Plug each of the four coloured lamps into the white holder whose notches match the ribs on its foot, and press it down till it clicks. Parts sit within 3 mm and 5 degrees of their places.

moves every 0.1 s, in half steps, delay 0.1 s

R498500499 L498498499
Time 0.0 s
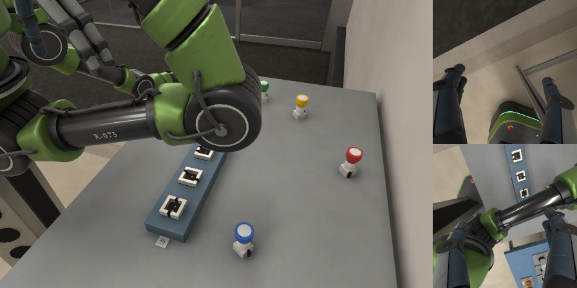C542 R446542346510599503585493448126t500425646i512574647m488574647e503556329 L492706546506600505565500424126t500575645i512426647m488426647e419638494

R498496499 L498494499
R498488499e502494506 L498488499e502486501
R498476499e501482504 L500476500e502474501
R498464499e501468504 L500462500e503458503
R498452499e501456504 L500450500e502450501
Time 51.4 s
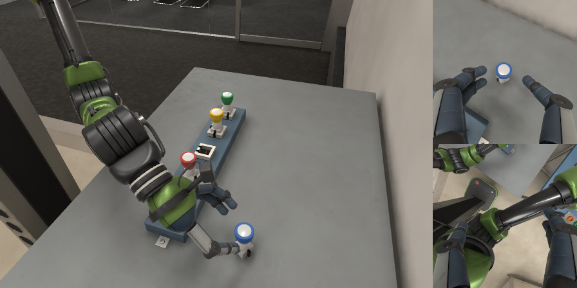C542 R387489324510599495532493406126t500425646i512574647m488574647e421502275 L505607314570571507510500400059t500539645i512462647m488462646e422595398

L531538506t500495500i500505500m500505500
L520526505t500495500i500505500m500505500
L511514503t500495500i500505500m500505500
Lt500495500i500505500m500505500
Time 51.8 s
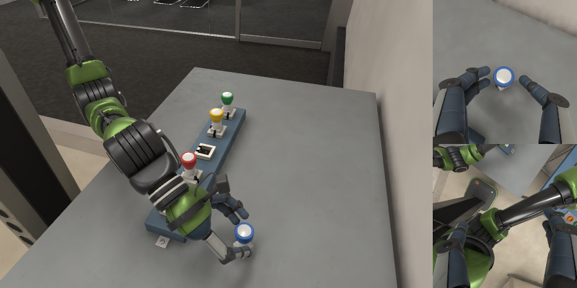C542 R388489324510599495532493406126t500425646i512574647m488574647e421502275 L510614314570571507510500400048t500533646i512468647m488468646e423595399

Lt500495500i500505500m500505500
Lt500495500i500505500m500505500
Lt500495500i500505500m500505500
Lt500495500i500505500m500505500
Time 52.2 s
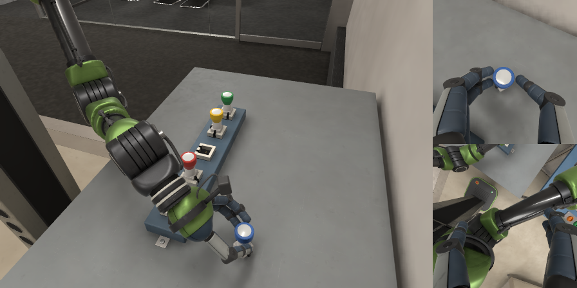C542 R387489324510599495532493406126t500425646i512574647m488574647e421502275 L510614314570571507510500400036t500527646i512474647m488474646e424595399

Lt500495500i500505500m500505500
Lt500495500i500505500m500505500
Lt500499500i500501500m500501500
Lt500487495i500510496m500509497
Lt500476489i500519493m500518494
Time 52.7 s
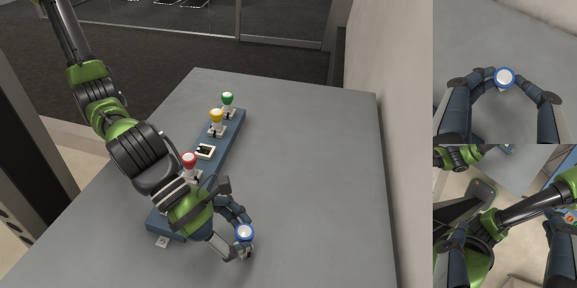C542 R387489324510599495532493406126t500425646i512574647m488574647e421502275 L510614314570571507510500400029t500523646i512477647m488477647e424595399

Lt500468483i500526489m500525490
hold
Lt500471486m500525490
L497490503499502498500
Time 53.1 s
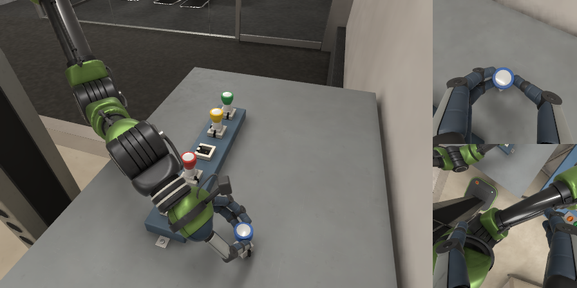C542 R388489324510599496532493406126t500425646i512574647m488574647e421502275 L510614314570571507510500400025t500520644i512477646m488478646e424595399

L495480506
L483464513500512500500
L464450525501528502500
L444444537501546502500
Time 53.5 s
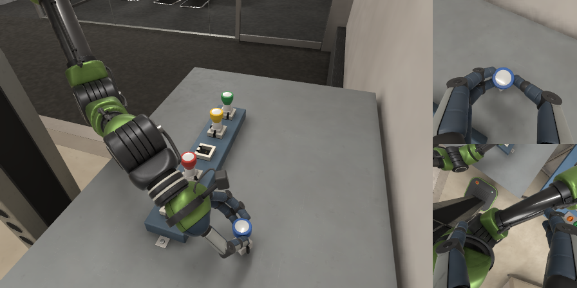C542 R388489324510599496532493406126t500425646i512574647m488574647e421502275 L509611315571571504506500400025t500520644i512477646m488478646e423596399

L428446548501558502500
L421454552501566502500
L419460552501570502500
L417466551501572502500
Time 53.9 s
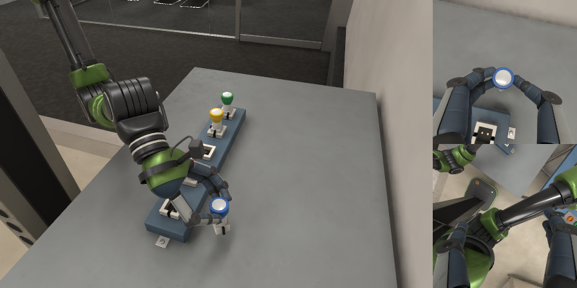C542 R387489324510599496532493406126t500425646i512574647m488574647e421502275 L498603322568571482474501403025t500520644i512477646m488478646e420602409

L417470551502572501500
L416476554502570501500
L414486554502566501500
L426498546502554501500
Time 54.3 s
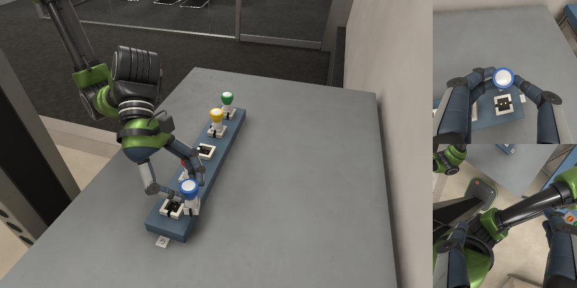C542 R388489324510599496532493406126t500425646i512574647m488574647e421502275 L484598329555572458439501421025t500520644i512477646m488478646e417607419

L449514533501540502500
L472518518501524502500
hold
L495506504
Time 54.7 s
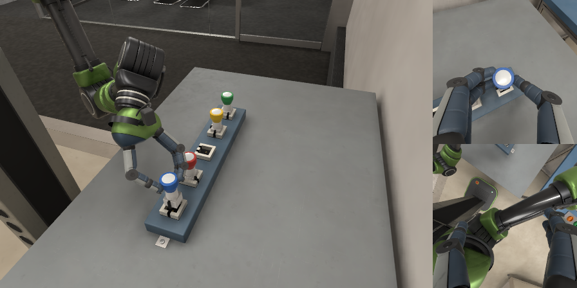C542 R387489324510599495532493406126t500425646i512574647m488574647e421502275 L475600334545572447423501436025t500520644i512477646m488478646e415609424

hold
L499500502
Lt500472487i500527489m500526489
L499500502
L499504502502500501500
L499508502
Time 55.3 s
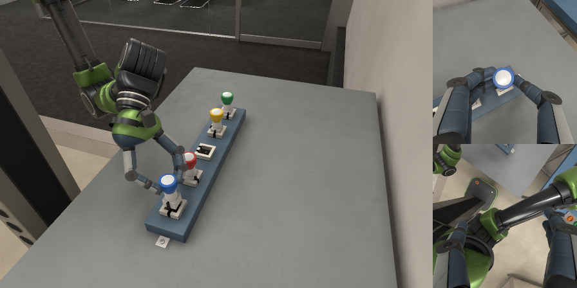C542 R387489324510599495532493406126t500425646i512574647m488574647e421502275 L475601334544573447422501437025t500520644i512477646m488478646e414609425

L498512501502500501500
L498514501
L499514502
L499514502
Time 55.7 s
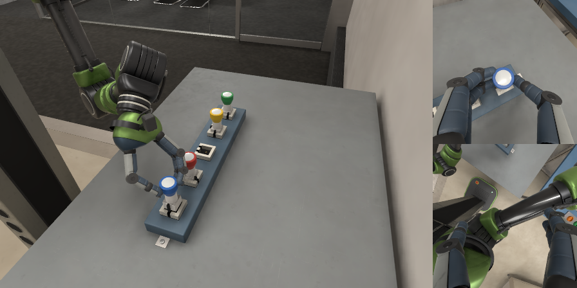C542 R388489324510599495532493406126t500425646i512574647m488574647e421502275 L475602334543574448422501437025t500520644i512477646m488478646e414609425

L499512504
L499512502
hold
hold
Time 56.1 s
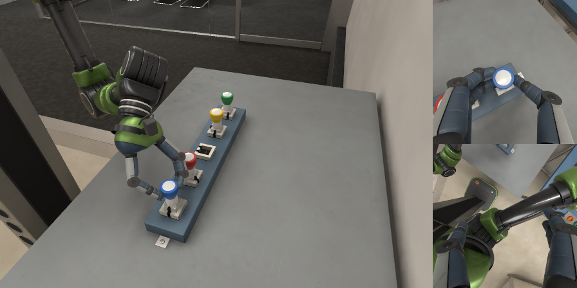C542 R388489324510599495532493406126t500425646i512574647m488574647e421502275 L475605334543574448422501437025t500520644i512477646m488478646e413610426

hold
L499506502
L499514502
L499520502
L499524502
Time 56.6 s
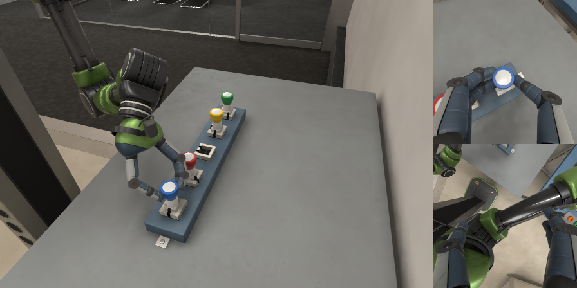C542 R387489324510599495532493406126t500425646i512574647m488574647e421502275 L475606334544573448422501437025t500520644i512477646m488478646e413610426

L499524502
Lt500471485i500526490m500524491
L499512504
L499502504
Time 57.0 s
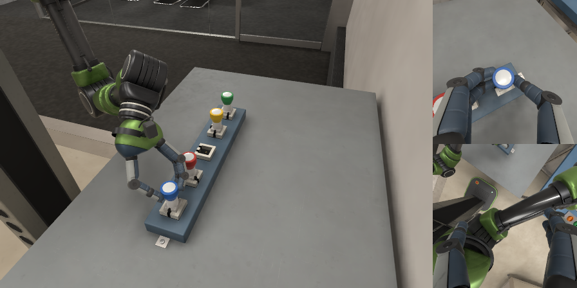C542 R387489324510599495532492406126t500425646i512574647m488574647e421503275 L475606333544573447422502437025t500520644i512477646m488479646e412610427

L499496504
L499492502
L499490502
hold
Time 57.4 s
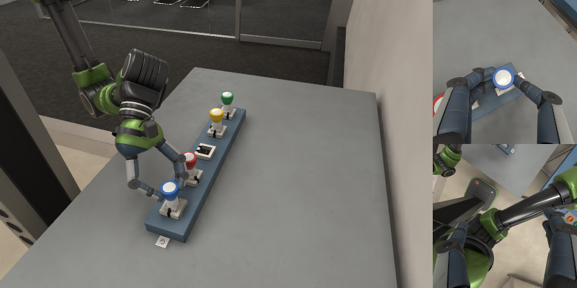C542 R388489324510599496532493406126t500425646i512574647m488574647e421502275 L475606334543574448422501437025t500520644i512477646m488478646e413610426

hold
hold
L499496502t500485494i500514496m500513496
L499498504t500501500i500501500m500501500
Lt500501500i500499500m500499500
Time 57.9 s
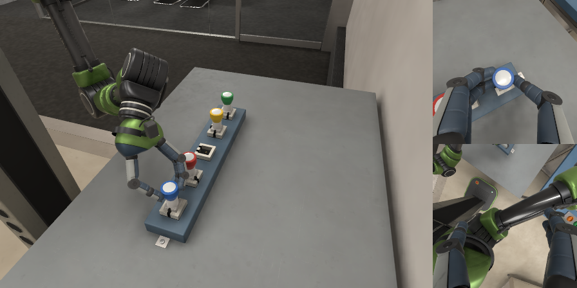C542 R388489324510599495532493406126t500425646i512574647m488574647e421502275 L475606334543574448422501437026t500520644i512477647m488478646e413610426

L499500502t500502500i500497500m500497500
Lt500502500i500496500m500496500
L497500503t500508500i500492499m500492499
L494494508t500517501i500485500m500485500
L489484513t500521501i500482500m500482500
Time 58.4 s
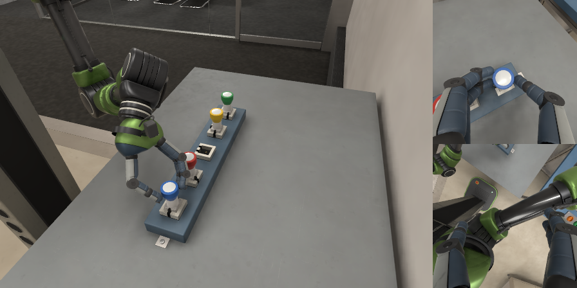C542 R387489324510599496532493406126t500425646i512574647m488574647e421502275 L475606334543574448422501437036t500525644i512472647m488473647e413610426

L478466525i500487500m500486500
L467450537
L452436549
L440428559
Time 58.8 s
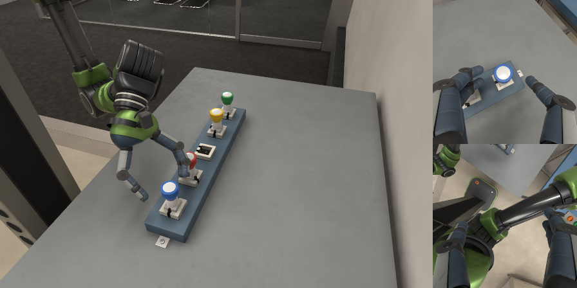C542 R388489324510599496532493406126t500425646i512574647m488574647e421502275 L473603336543574448422501437071t500545645i512456647m488457647e412610427

L430426566
L426428567
L427438563
L435446556
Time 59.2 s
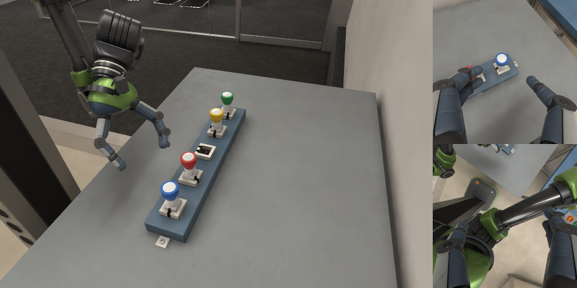C542 R387489324510599496532493406126t500425646i512574647m488574647e421502275 L462590346544573448422501437074t500546645i512455647m488455646e410611429

L450460544
L465472531
L480486518
hold
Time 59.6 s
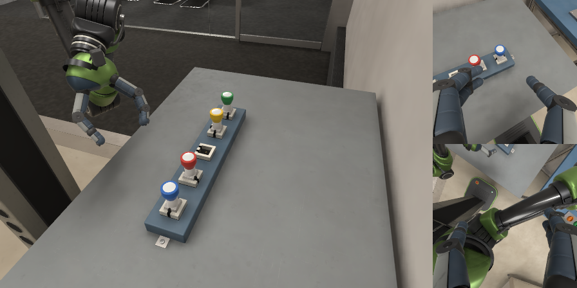C542 R387489324510599495532493406126t500425646i512574647m488574647e421502275 L453582354544574448422502437074t500546645i512455647m488455646e408611430

hold
hold
hold
hold
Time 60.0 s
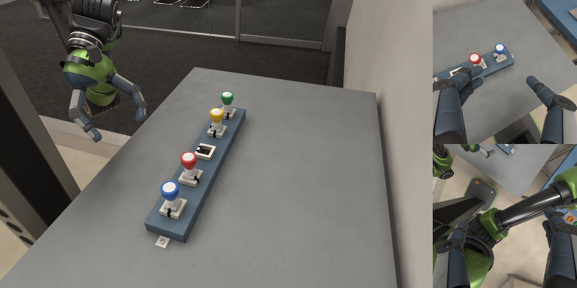C542 R388489324510599496532493406126t500425646i512574647m488574647e421502275 L452582355543574448422501437074t500546645i512455647m488455646e408611430

hold
hold
hold
hold
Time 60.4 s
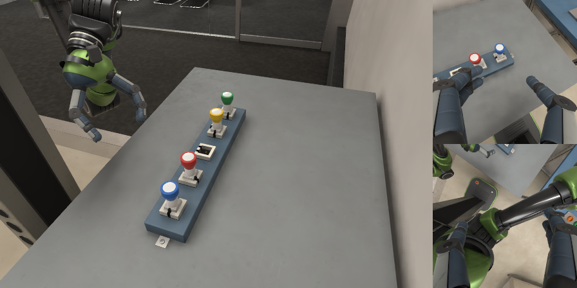C542 R388489324510599495532493406126t500425646i512574647m488574647e421502275 L452582355543574448422501437074t500546645i512455647m488455646e408611430

hold
hold
hold
hold
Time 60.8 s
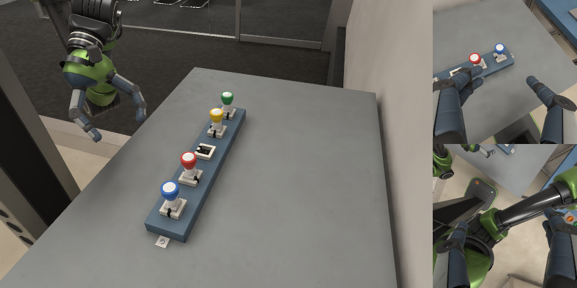C542 R388489324510599495532493406126t500425646i512574647m488574647e421502275 L452582355543574448422501437074t500546645i512455647m488455646e408611430

done
